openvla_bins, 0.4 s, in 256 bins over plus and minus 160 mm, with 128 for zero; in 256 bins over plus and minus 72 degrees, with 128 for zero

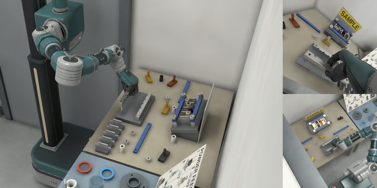R -62 -13 1718, -14 75 65, 93 33 -18, 12, tips 15 32 124, 23 60 126, 6 60 125, -10 42 56, -22 42 51. Base. Camera 1170, 5 -78 -63

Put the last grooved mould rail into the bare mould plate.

128 136 136 127 127 126 0 128 128 128 128 128 128 128 128 128 128 128 128 128 128 128 128 128 128
